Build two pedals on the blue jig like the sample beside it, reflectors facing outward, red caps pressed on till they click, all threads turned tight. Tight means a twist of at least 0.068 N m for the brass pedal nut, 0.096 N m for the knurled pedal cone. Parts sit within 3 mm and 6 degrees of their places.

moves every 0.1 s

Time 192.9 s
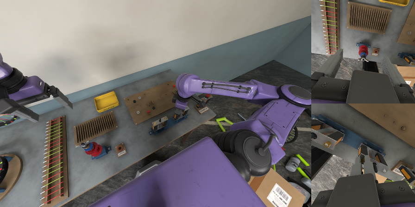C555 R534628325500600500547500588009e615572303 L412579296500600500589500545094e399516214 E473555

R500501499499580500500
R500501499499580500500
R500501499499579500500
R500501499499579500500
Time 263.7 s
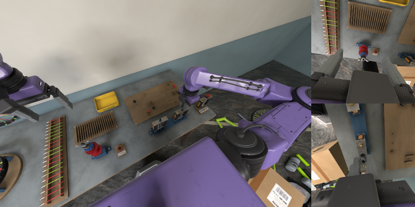C555 R541622330500600500452500588017e618568297 L412579296500600500589500545094e398516214 E473555

hold
hold
hold
R500507500
R500514500
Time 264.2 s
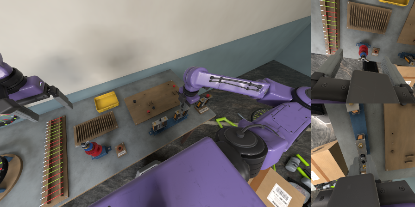C555 R541624330500600500452500588017e618568297 L412579296500600500589500545094e398516214 E473555

R500518500
R499516500
R500511500
hold
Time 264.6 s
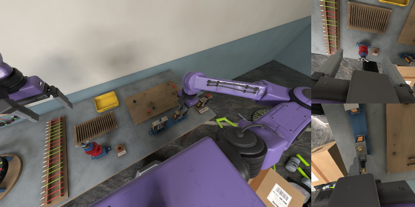C555 R541628330500600500452500588017e618569297 L412579296500600500589500545094e398516214 E473555

R500502500
hold
hold
R500500500500500500513
hold
